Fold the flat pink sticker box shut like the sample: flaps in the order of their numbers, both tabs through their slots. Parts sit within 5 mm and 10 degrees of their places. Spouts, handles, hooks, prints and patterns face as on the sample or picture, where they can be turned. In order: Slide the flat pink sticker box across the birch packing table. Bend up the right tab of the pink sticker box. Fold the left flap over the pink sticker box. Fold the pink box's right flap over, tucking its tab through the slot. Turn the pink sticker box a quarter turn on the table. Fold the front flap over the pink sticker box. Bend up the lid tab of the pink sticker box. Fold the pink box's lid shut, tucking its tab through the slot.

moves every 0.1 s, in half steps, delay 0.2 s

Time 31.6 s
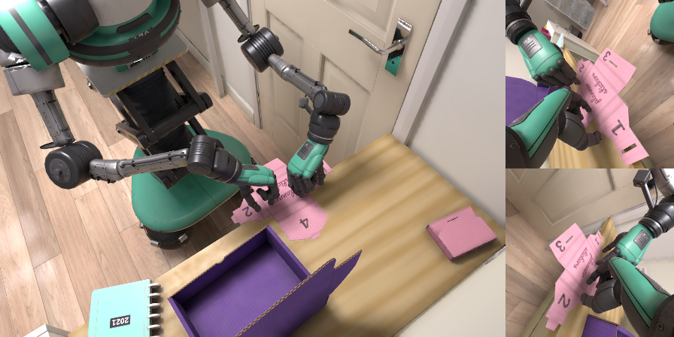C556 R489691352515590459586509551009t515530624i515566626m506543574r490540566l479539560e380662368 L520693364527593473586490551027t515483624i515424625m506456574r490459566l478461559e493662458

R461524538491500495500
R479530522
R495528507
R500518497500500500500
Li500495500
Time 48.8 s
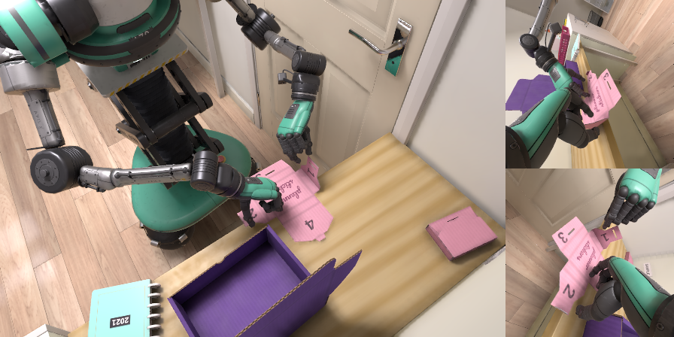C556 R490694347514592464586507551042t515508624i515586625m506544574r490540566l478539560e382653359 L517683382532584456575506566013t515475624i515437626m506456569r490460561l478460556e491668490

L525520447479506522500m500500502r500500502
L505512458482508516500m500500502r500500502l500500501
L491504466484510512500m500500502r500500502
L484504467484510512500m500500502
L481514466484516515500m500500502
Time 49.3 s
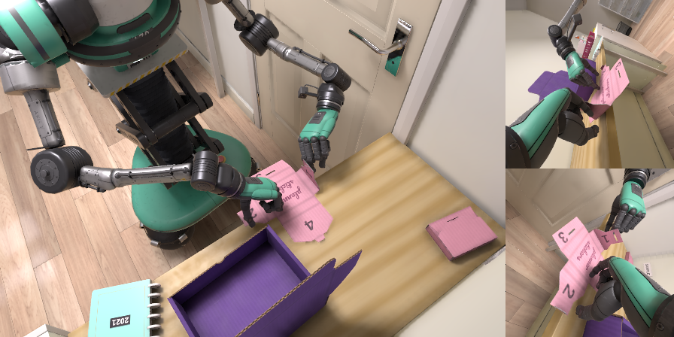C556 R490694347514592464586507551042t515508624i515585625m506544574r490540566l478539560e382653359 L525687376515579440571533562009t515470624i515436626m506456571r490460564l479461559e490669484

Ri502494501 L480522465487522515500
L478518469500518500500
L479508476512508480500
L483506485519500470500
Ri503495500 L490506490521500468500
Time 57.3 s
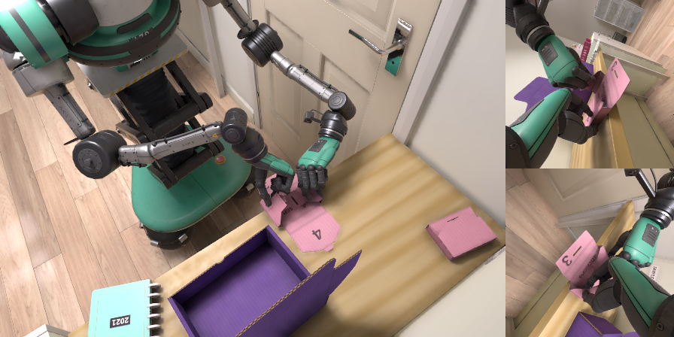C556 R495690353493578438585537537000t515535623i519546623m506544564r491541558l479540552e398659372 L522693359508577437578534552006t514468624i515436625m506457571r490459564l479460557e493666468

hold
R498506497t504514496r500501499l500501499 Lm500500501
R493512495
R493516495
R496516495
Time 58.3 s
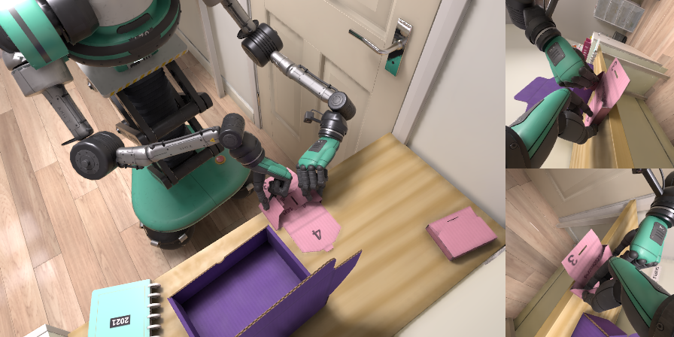C556 R494693353494578438585537537000t515535624i518546624m506545562r490542556l478542551e396660372 L522693359508577437578534552006t514468624i515436626m507457573r490459565l478460558e493666468

R487486490508500481500t500499500i500499500e459506484
R484482492510500480500i500501500e454506483
R486482498510500480500t500499500i500502500
R485480507511496479500t501499500i500503500
R477478510512492476500t500499500i499505500
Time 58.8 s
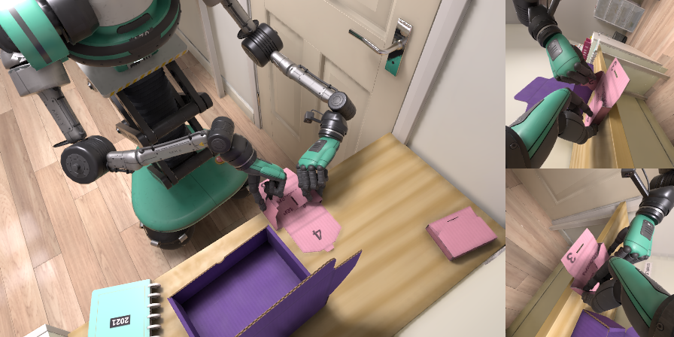C556 R492691351502581441588526539000t514533624i517546624m506545562r490542556l478542551e390661370 L522693359508577437578534552006t514468624i515436626m507457573r490459565l478460558e493666468

R462478507512490473500t500492500i497521501m500499504r500500503l500498503
R447480501515490470500t500488500i497527500m500498507r500499504l500499503
R439490484517490469500t500492500i498519500m500499508r500498508l501498506
R446500466518490468500t501498500i500507500m500500505l501499503
R479508450520490467500t500503500i500499501m500501504l501498503
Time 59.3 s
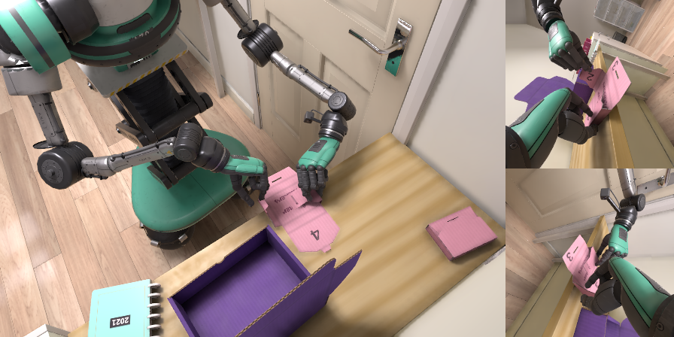C556 R485685354524584451589501546012t514525624i516562625m506544566r490542558l478541553e373664369 L522693359508577437578534552006t514468624i515436626m507457573r490459565l478460558e493666468

R517512446520492467500m500500502r500500502l500499503
R550512466517498466500t500502500m500500502r500500502l500500503
R566510494514502466500m500500502l500500502 L500504500502500499500
R568518513512502470500m500500502l500500501 L499500498509502488500
R558528516510500480500 L495496497516504475500
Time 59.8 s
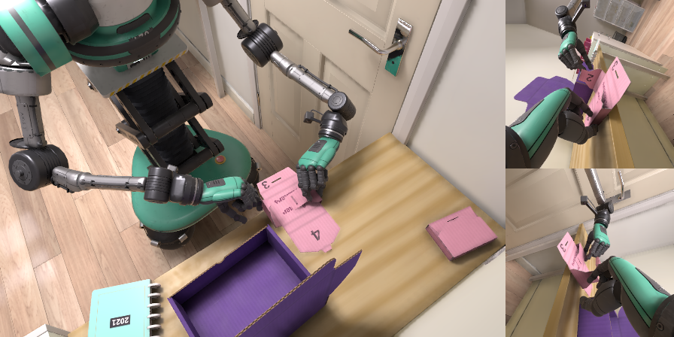C556 R484686344552579467581468549017t515524624i515569626m506543572r490540565l479539558e361663368 L522693359508577437578534552006t514468624i515436626m507457573r490459565l478460558e493666468

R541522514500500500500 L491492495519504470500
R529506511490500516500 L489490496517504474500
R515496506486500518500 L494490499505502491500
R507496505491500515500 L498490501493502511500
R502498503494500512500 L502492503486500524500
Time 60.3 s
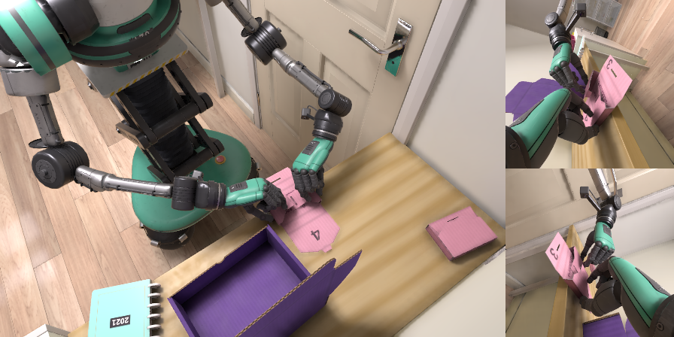C556 R497691347558575469578459548016t515525624i515569626m506543574r490540566l478539559e371666371 L521691359522581446584513553008t516470625i515436626m507457573r490459565l478460558e495664468

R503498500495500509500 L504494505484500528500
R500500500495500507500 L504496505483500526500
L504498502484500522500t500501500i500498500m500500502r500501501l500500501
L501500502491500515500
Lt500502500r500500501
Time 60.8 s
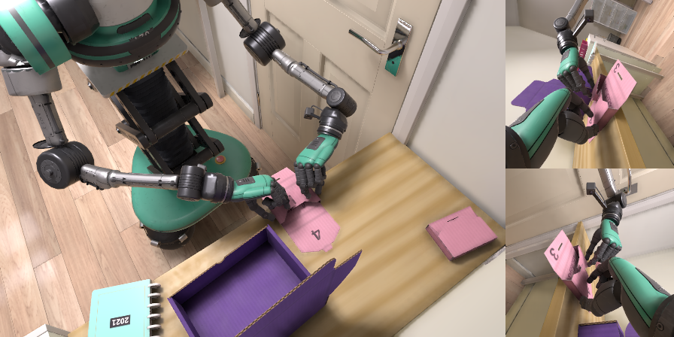C556 R498690347551578464581470550017t515524624i515569626m506543574r490540566l478539559e374665370 L521689359508578437581532550006t515469625i515438626m507457573r490459565l478460558e494665468

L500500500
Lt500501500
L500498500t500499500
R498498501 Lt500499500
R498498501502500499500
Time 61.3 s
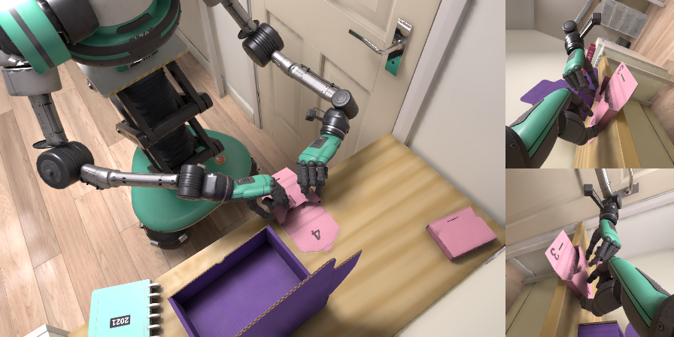C556 R498690347551578464581471550017t515524624i515569626m506543574r490540566l478539559e374665370 L521689359503575434578539548009t515471625i515436626m507457575r490460566l478460559e493665467

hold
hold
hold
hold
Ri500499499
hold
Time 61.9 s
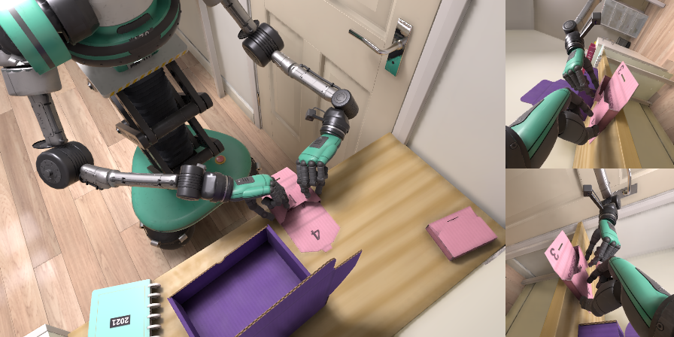C556 R498690347551578464581470550017t515524624i515569626m506543574r490540566l478539559e374665370 L521689359503575434578539548009t515471625i515436626m507457575r490460566l478460559e493665468

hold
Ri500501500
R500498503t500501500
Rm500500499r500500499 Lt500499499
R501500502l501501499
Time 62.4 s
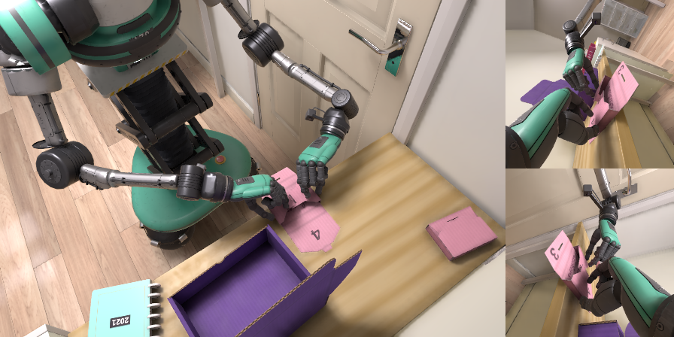C556 R498690347551578464581470550016t515524624i515568625m506543574r490540566l478539559e374665370 L521689359503575434578539548009t515470625i515436626m507457575r490460566l478460559e493665468

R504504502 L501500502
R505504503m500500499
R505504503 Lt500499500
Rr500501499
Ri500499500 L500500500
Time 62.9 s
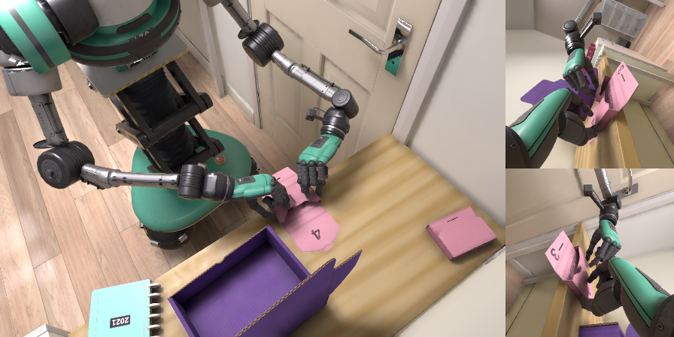C556 R498690348551578464581470550017t514525624i515569625m506544573r490540565l479540558e374665370 L521689359503575434578539548008t515470624i515436626m507457575r490460566l478460559e493665468

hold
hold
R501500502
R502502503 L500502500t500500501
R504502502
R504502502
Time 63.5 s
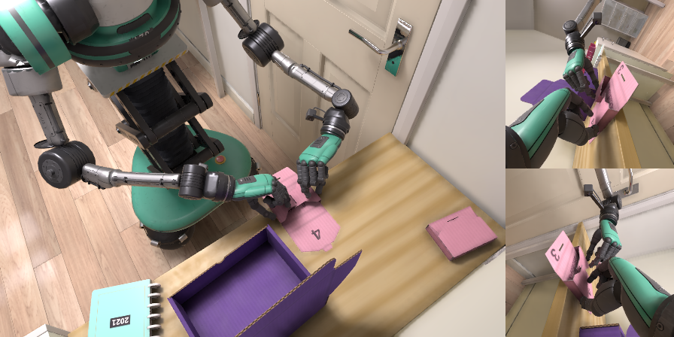C556 R499691348551578464581470550017t514524624i515569625m506544572r490541564l479540558e375665371 L521689359503575434578539548008t515470624i515436626m507457575r490460566l478460559e493665468

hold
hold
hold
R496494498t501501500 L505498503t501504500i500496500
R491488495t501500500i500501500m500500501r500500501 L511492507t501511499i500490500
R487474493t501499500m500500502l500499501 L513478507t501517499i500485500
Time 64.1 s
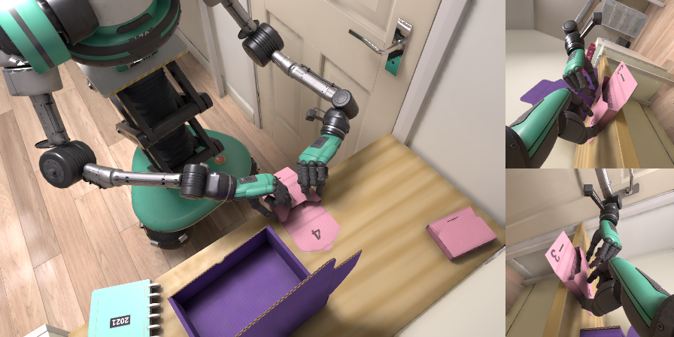C556 R499691349551578464581470550017t514524624i515569625m506543572r490541564l479540558e375665371 L521690359503575434578539548009t515470625i515436626m507457575r490460566l478460559e493665468

R488464494r500500502 L509466505502498499500t500518500i500483500
R482468494501500507500 L494466502509486498500
R474480493500498516500l500500501 L479476499519474498500
R463486491499498518500 L465482497522470498500
R451490493501500517500 L457484493520468497500
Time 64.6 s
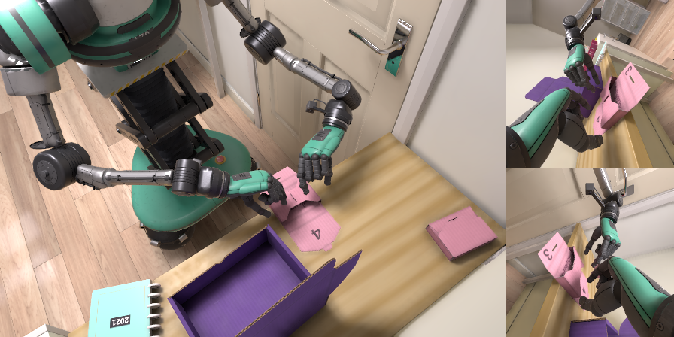C556 R495685347548580464582473550018t515524624i515570625m506543574r490541566l479539559e373664369 L523684361508578438575536555039t515491625i515417626m507457575r490460566l478460559e495665469

R442492494502500519500 L455488492522468496500
R438492495502498519500 L461492490522468498500
R438492495500498520500 L473494491516468505500
R439494497500500520500 L481498489510466513500
R445496497500500520500 L487500490507466515500
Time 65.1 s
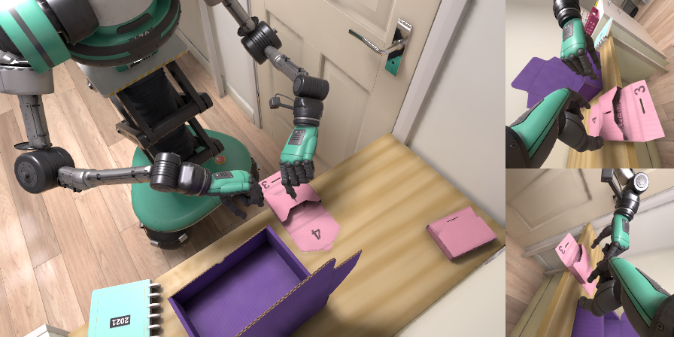C556 R481683345535587465585486551018t515524624i515570625m506543574r490541566l479539560e366660364 L513681360524588459556521580040t515492625i515416626m507457575r490460566l478460559e492667472

R450496498502500519500 L487500490507468515500
R463496498502498519500 L488502491508468514500
R473498498502498519500 L488504491508466514500e482506484
L490504490508466514500e493500488
R496498501 L491504492507468515500e504496489
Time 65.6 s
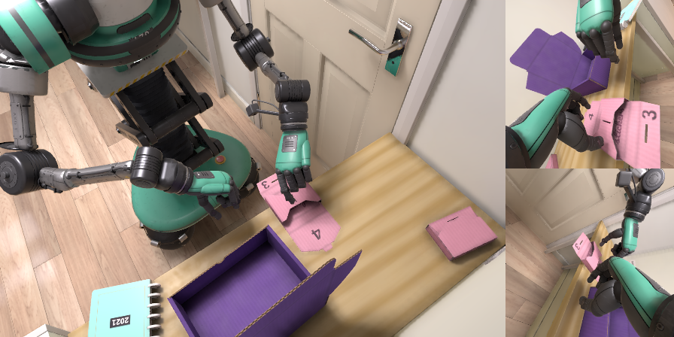C556 R468682345520592466586500552018t515524624i515570625m506543574r490541566l479539560e359656360 L510682358523594473527520594040t515492625i515416626m507457575r490460566l478460559e486669468

L491504492507468515500e507494489
L492504493508468514500e509492488
L494502492507468512500e506490485
L495506494508468514500e498494481
R500500500 L495506494507466515500e498496478
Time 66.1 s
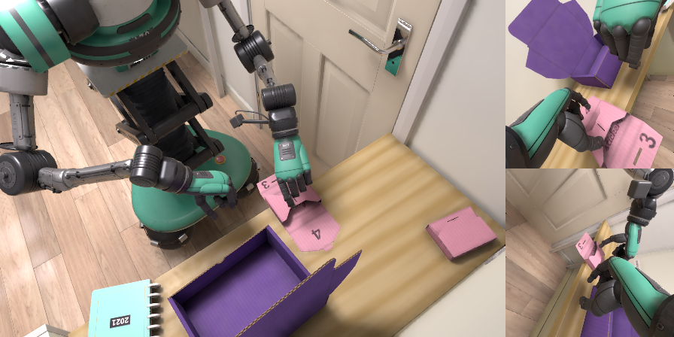C556 R467682345517593466586503552018t515524624i515570625m506543574r490541566l479539560e360655359 L508683356517597486495515599040t515492625i515416626m507457575r490460566l478460559e486668465

L493504495507466515500e505492481
L496504495508468514500e511486481
L498502497508468514500e514484479
L498502497508468514500e515484480
L500502497505470513500e514484482
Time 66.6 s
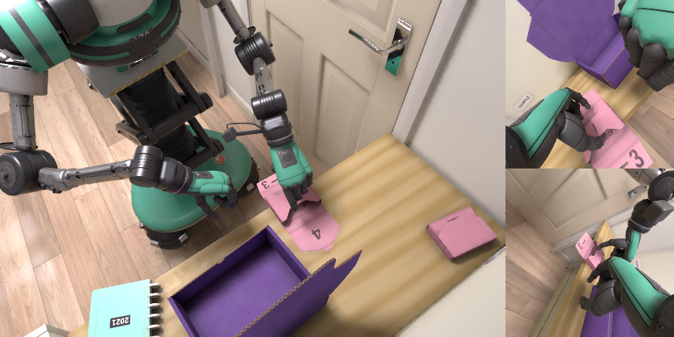C556 R467682345517593466586503552018t515524624i515570625m506543574r490541566l479539560e360655359 L506685355507600496465506593040t515492625i515416626m507457575r490460566l478460559e487666460

L500498497503480508500
hold
L498500501
hold
L501504502t500499500i500502500
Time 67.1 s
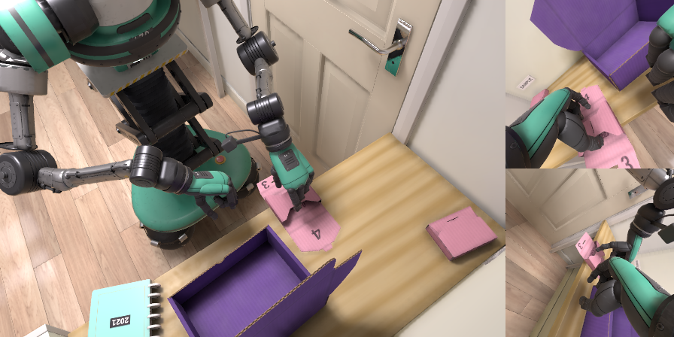C556 R467682345517593466586503552018t515524624i515570625m506543574r490541566l479539560e360655360 L506685354500600500448500586040t515492625i515416626m507457575r490460566l478460559e489663456

L508524504t500497500i500504500
L514544505
L511540504i500504500
L504520502t500497500i500505500
L501506502500502500500
L500502500t500497500i500505500
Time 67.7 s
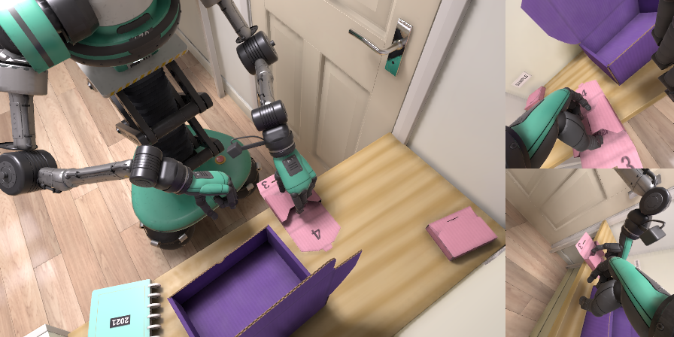C556 R467682345517593466586503552018t515524624i515570625m506543574r490541566l479539560e360655360 L508692355500600500449500586036t515489625i515420626m507457575r490460566l478460559e489665458

Lt500497500i500505500
L500500500t500496500i500506500
R500500500 Lt500496500i500506500
Lt500495500i500506500
Lt500495500i500506500
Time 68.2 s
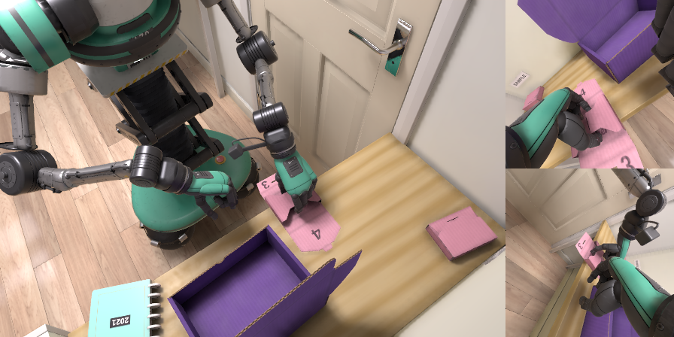C556 R467682345517593466586503552018t515524624i515570625m506543574r490541566l479539560e360655360 L508693355500600500449500586028t515485625i515427626m507457575r490460566l478460559e489665459

L500498500t500494500i500506500
L501490502500506500500t500498499i500503499
L502484503500516500500t500494499i500506498m500500498r500500498l501500499
L512486509500528500500m500500497r500500497l501500497
L518492514500536500500t500492499i500506499
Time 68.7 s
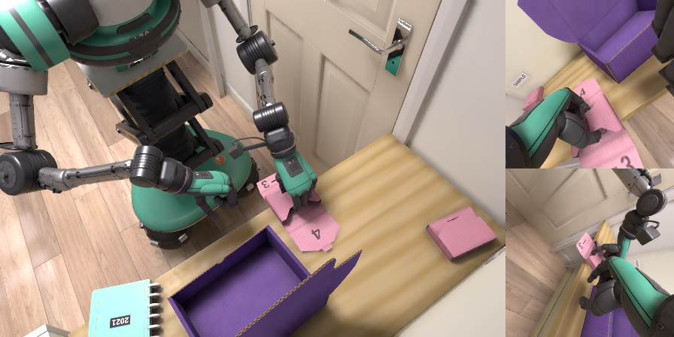C556 R467682345517593466586503552018t515524624i515570625m506543574r490541566l479539560e360655360 L508693355500600500450500586020t515481625i515433626m507457575r490460566l478460559e489665459

L529496521498538501500t500493499m500500497r500500497
L533498523498540501500m500500497r500500497l500500498
L531498524500540500500m500500497l500500498
L527498522500540500500
L521498517500538500500t500495499m500500497r500499498l500499498
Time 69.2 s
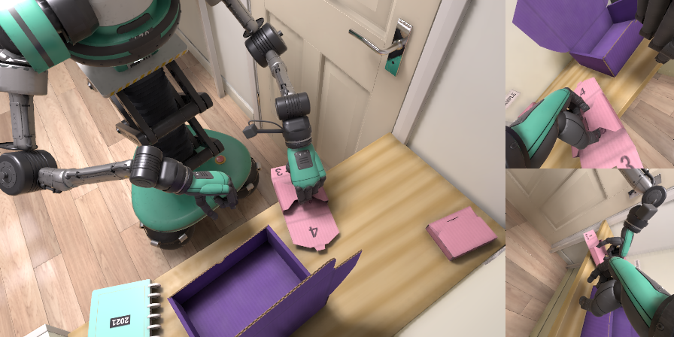C556 R467682345517593466586503552018t515524624i515570625m506543574r490541566l479539560e360655360 L513690359500600500479500598018t515479624i515435625m507457571r490460562l479460556e496662464

L515498513500536500500
L511498511500536500500
L510498510500536500500
L509498508500536500500
L509498508500536500500
